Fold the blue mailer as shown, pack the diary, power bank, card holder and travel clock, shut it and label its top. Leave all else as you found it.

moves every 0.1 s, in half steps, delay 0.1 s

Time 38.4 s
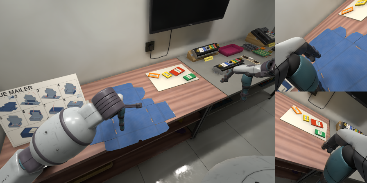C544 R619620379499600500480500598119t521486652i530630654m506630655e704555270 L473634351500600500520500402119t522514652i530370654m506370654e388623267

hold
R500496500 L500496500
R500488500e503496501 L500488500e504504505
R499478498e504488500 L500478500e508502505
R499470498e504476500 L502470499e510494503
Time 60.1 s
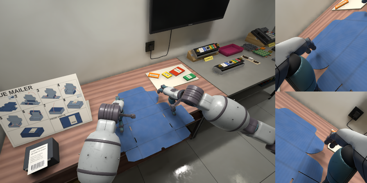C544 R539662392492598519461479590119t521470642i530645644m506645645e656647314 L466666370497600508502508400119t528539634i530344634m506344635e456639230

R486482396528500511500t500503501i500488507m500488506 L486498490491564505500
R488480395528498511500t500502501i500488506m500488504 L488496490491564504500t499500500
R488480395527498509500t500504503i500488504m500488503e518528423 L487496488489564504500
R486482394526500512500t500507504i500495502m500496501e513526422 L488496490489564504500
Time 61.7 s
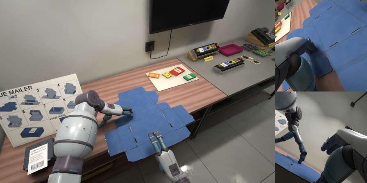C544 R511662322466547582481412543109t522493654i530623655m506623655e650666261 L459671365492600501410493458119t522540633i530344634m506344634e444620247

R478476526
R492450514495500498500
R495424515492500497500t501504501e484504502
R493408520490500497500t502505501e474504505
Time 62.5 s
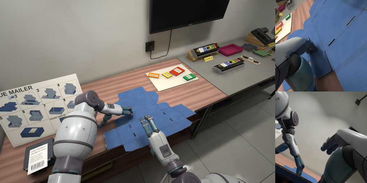C544 R505638331468556577478417551111t521492653i530623655m506623654e639667264 L459670365492600502410494457119t522540633i530344634m506344635e444620247

Li500501500
hold
R498494505
R488466526495500498500
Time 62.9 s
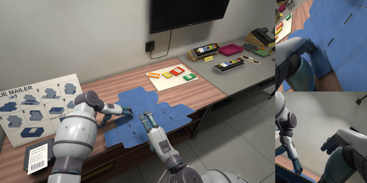C544 R505636332468556577478417551109t521493653i530623655m506623654e637667264 L459670365493600502410494457119t522540633i530344634m506344635e444620247

R481438550490500495500e440498533
R474428566490500495500e427494549
R469432572490500495500e423490557
R467442577490502495500t501501501e423486561
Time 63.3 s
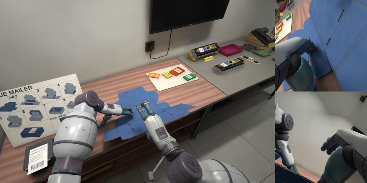C544 R501623342469561573475421556109t522493653i530623655m506623654e623666274 L459670365493600502410494457119t522540633i530344634m506344635e444620247

R468450579490500497500e429480567
R472462566493500498500e454476577
R481476546496500500500e483472584
R498500507e523478571
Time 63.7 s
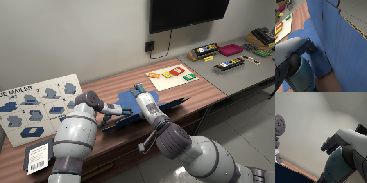C544 R495615355471566569473425561111t522492653i530623655m506623654e613663285 L459671365493600502410494458119t522540633i530344634m506344635e444620247

R516522468503500503500t501503501e547494529
R528540438508500505500t501503500e560514477
R532552421510500505500t500503500e566522447
R531564424512500504500e571520439
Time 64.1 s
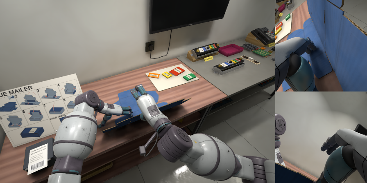C544 R498619348470564571475423559109t522494654i530623655m506623654e625663289 L459671365493600502410494458119t522540633i530344634m506344636e444620247

R529572431512500504500e570514443 Lm500499501
R526584439510500505500e567514430 L503514501
R524588444510500505500e564512431
R520594452510500505500t499499500e557504448
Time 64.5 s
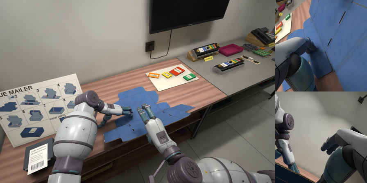C544 R504632335468557576477418552108t522495654i530623655m506623654e636665279 L459671365492600501410494458119t522540633i530344634m506344636e444620247

R516600464510500503500e549500471 L503510501
R510604477510500503500t499498500e537498484 L503490501
R507602485508500503500t500499500e524498491 L506466500494500507500t499499501i500500501m500501502
R505582490505500502500e515498494 L527454487498502501500m500502500
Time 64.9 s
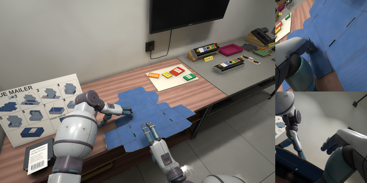C544 R507652326467550580480413546109t521493654i530623655m506623654e646665271 L460670364492600500410492458119t522540633i530344634m506343636e443620247

R505558490503500501500 L554460467500504496500t500495504i500503502m500504501
R503532492502500499500 L570480454503504492500t500499501i500502501
L572494453505504490500t500498502i500503502
L562532459t500493504i500506503m500503501
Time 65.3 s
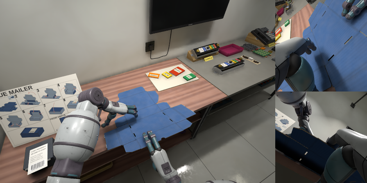C544 R508665325466547582481412543110t521493654i530623655m506623654e648665270 L469662359493600502409495460119t521537636i530346636m506346637e442620243

L542564469t500500501i500499500m500499500
L521570483t500496503i500501501m500501501
L506556493499500498500t500494504i500503502m500503501
L499534498t500504498i501500500m500500501
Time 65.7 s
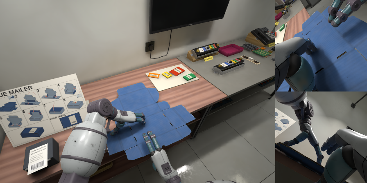C544 R508665325466547582481412543110t521493654i530623655m506623654e648665270 L479672353498600504408499460119t521534639i529348637m506347637e445627235

L501530497t500503498i500498499m500498500
Lt501500500i501500500m500499500
Lt501495504i500503502m500500501
L497528499t501490506i500506503m500502502
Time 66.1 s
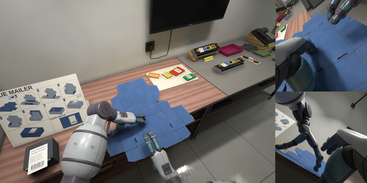C544 R508666324466547582481412543110t521493654i530623655m506623654e648665270 L480672353499600504408500460119t520536637i529348637m506346635e445627235

Lt501489507i500507504m500503503
R496502506
hold
Lt501491505m500503502
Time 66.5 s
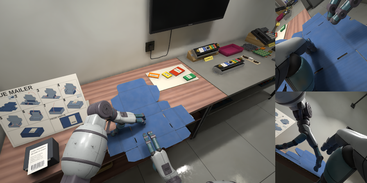C544 R508666324466547582481412543110t521493654i530623655m506623654e648665270 L479672353498600504408500460119t520535638i529348637m506346636e445627235

hold
Lt501492505i501506503
Lm500502502
R497486503497500499500 Li501505503
R496458501495500498500
R491438505492500497500
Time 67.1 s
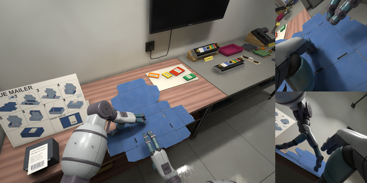C544 R508664325466547581481412543110t521493654i530623655m506623654e648665270 L479672353498600504408500460119t520535638i529348637m506346636e445627235

R483434513490500497500e477504502 Lt501493504
R479436525493500498500e469502514
R477442536e467500521
R477454545t503505501e466500524 Lt501494504
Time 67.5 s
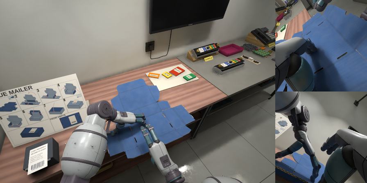C544 R506651327467552579479415548114t519489652i530623655m506623654e644666270 L479672353498600504408500460119t520535638i529348637m506346636e445627235

R474468555t504507502e465498531 Li500505502
R471484564t504510503e467496536
R471502569501500502500t505513503e472494539
R473522564506500504500t505515504e481494535
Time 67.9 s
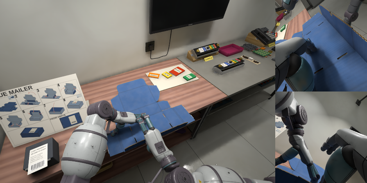C544 R501644337467553578478415548118t519485651i530623655m506623654e638665277 L479672353498600504408500460119t520535638i529348637m506346636e445627235

R476538556511500507500t506516504e488492530 Lt501492505i500505503
R491530538t506518504e501494521 Lt501491505m500503502
R519510521503502501500t507517504 Li501506503
R537496518500502500500t506516503 Lm501503502
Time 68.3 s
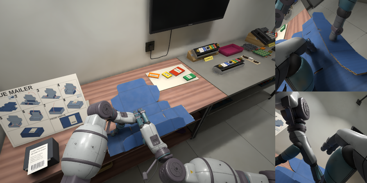C544 R498647344466552579479414547113t522490652i530623655m506623654e637665281 L480672352498600504408500460119t519534638i528349637m504346636e445627235

R551488515495502498500t501512502 Li501505503
R561490509487500494500t499505501e555492505
R566496511482498492500t497500500e561488509 Lt501491505i500506503
R564502521476496492500t496496499e560484516
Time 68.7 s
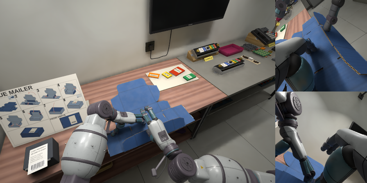C544 R508645346468558575477418553099t527504655i530623655m506623654e645664281 L479672353498600504408500460119t520534638i529348637m506346636e445627235

R557508526469492491500t494494499e556480528
R550514530462488489500t494493499e554474546
R542518533455482489500t494493499e552466564
R537520535453480490500t495495499e551456577
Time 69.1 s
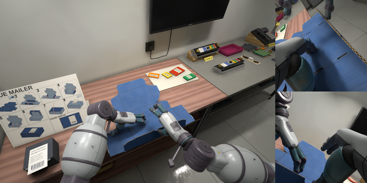C544 R521647349468575558468434568105t524498655i530623655m506623654e657659287 L479672353498600504408500460119t520534638i529348637m506346635e445627235

R535520536453480490500t495496499e551448583
R527518531456482491500t496498499
R513520517461486493500
R500526506462488495500
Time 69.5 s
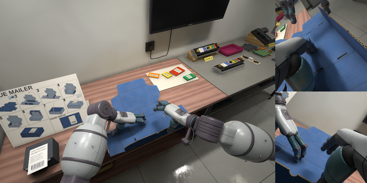C544 R528651354468591526454461580111t520491653i530623655m506623654e667650303 L479672353498600504408500460119t520534638i529349637m506346635e445627235

R496534501456488495500t499501499
R494538502448486494500t500501499
R495540504447486495500t501501500 Lt501490506i500507504
R497538503454488496500t501501500
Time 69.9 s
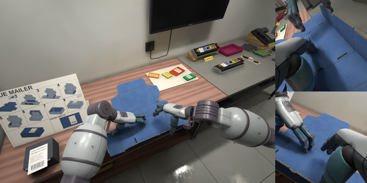C544 R528658352471595488444494582111t519492652i530623655m506623654e666644314 L479672353498600504408500460119t520534638i529348637m506346635e445627235

R497532503464490496500t501501501
R498524505478494498500t500504501e496490517
hold
R498512505498500501500t498507502 Lt502492505
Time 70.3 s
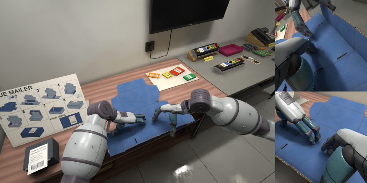C544 R528662350475590465439513578115t523488652i530623655m506623654e664642317 L479672353498600504408500460119t520534639i529348637m505346635e445627235

Rt497507502
Rt496507502
R495514504t496508502 Li501506503
R495520498t496509502
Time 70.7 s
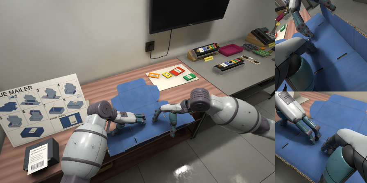C544 R528662350475590464439514578114t523489652i530623655m506623654e665641318 L479672353498600504408500460119t520534638i529349637m505346636e445627235

R494528496 Lt502492505
R494530500t497511502 Li501505503
R495528504
R496528506t497512502
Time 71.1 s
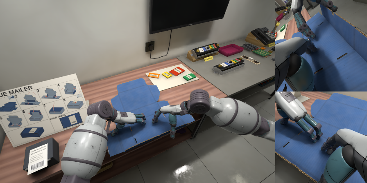C544 R528663349475590464439514578113t522489652i530623655m506623654e664642317 L479672353498600504408500460119t520535638i529349637m505346636e445627235

R495528504
R495530504t496512502
hold
Rt496512503
hold
Rt496513503m499501501 Lt502493504
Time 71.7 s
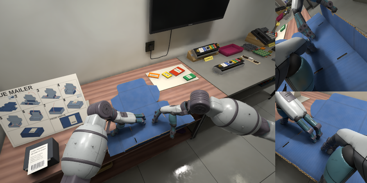C544 R528663349475590465439514578112t522491653i530623655m506623654e664642317 L479672352498600504408500460119t520534638i529349637m505346636e445627235

Rt496516503
L498516501t502494503i501504502m501502501
Rt498509502i500499500m499499500 L498490501t502500500i501500500m501500501
R495532504t500509502i500496501m499497500 L497466499493494498500t502505496i501496497m501498499
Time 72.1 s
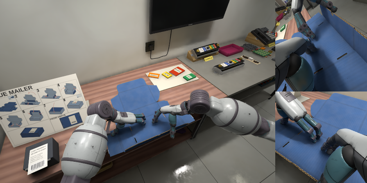C544 R528663349475590464439514578109t521493653i530623655m507622654e665642317 L479671352498600503408499460119t519533639i529349638m505346636e444627235

Rt501509502i500495501 L494450496488478490500t502507495i501493496m500497499
Rt501506501i500498500 L489450489480458482500t500507494m500497498
Rt501503501i500501500m498503501 L489466483475446473500
Rt501500500i500503499 L487478482472438470500t500502498
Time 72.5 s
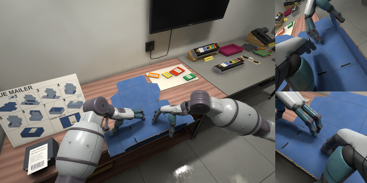C544 R528663350474590466438511578102t521496654i530619656m508619653e665642316 L479661350508599493419502441119t521540634i530343634m506343635e442626231

R497530499t500499500i500503500 L486482480471436468500
R497532499t500501500 L485482478472436470500
Rt500501500m498504501 L487482477472436470500
Ri500501499 L487482477471438468500
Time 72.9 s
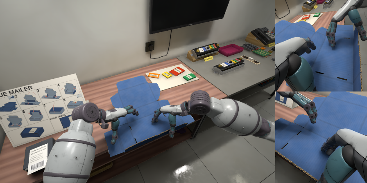C544 R528664350473590467439511578109t522491653i530623655m508618653e666642316 L478657345532593484451502413119t521541632i530343634m506343634e442627223

L486484475469438469500
R497532499 L480488486473442474500
Ri500501500 L468492506480448482500
Rt499504501 L451500529488460490500
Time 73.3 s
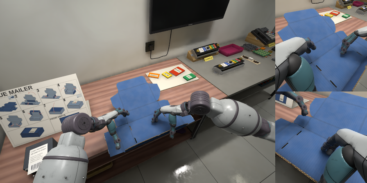C544 R528664350473590467439511578112t523488652i530623655m508618653e665642316 L475651340560579488498487401119t521541632i530343634m506343634e441627209

R497532499 L435506555495470498500
L427512573497476503500
L425516578498480507500
L434526581500484506500
